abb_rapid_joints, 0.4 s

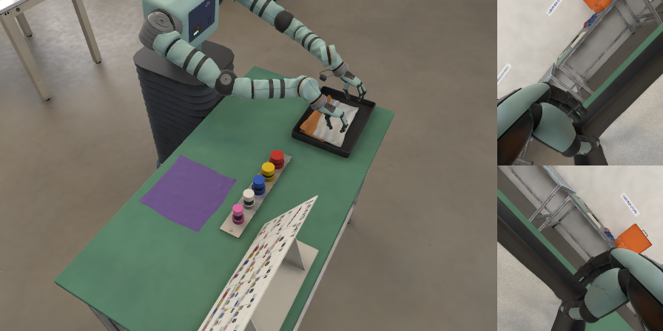R joints 71 15 -44 44 32 -57 63, 735 -79 74, 25 0 -97, 97 0 25, 32, tips 13 17 104, 18 62 106, 3 62 105. L joints 66 21 -40 51 34 -58 59, 733 123 74, 25 0 -97, -97 0 -25, 31, tips 12 -18 104, 18 -61 106, 3 -61 106. Torso joints 256. Base. Camera 969 -1175 1103, -32 57 -76, 87 49 0
T_ROB_R: MoveAbsJ [70.6,15.2,-43.9,44.1,32.3,-56.8,62.7], vmax, fine, tool0;
T_ROB_R: g_MoveTo 31.7;
T_ROB_R: Set_thumb [12.7,17.4,104.2];
T_ROB_R: Set_index [17.8,61.8,105.6];
T_ROB_R: Set_middle [3.3,61.7,105.5];
T_ROB_L: MoveAbsJ [66.4,20.6,-40.5,50.6,34.1,-58.1,59.3], vmax, fine, tool0;
T_ROB_L: g_MoveTo 31.2;
T_ROB_L: Set_thumb [12.2,-17.5,104.4];
T_ROB_L: Set_index [17.8,-61.3,105.7];
T_ROB_L: Set_middle [3.1,-61.4,105.5];
Set_torso [255.6];
Set_base [0.0,0.0,0.0];

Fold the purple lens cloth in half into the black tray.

T_ROB_R: MoveAbsJ [67.0,19.3,-39.6,60.2,39.7,-74.0,65.9], vmax, fine, tool0;
T_ROB_R: g_MoveTo 41.1;
T_ROB_R: Set_thumb [12.6,10.7,104.2];
T_ROB_R: Set_index [17.8,67.3,105.6];
T_ROB_R: Set_middle [3.3,67.5,105.5];
T_ROB_L: MoveAbsJ [63.4,23.9,-36.8,65.0,41.2,-74.4,62.9], vmax, fine, tool0;
T_ROB_L: g_MoveTo 40.9;
T_ROB_L: Set_thumb [13.1,-10.7,104.4];
T_ROB_L: Set_index [17.9,-67.0,105.7];
T_ROB_L: Set_middle [3.1,-67.1,105.5];
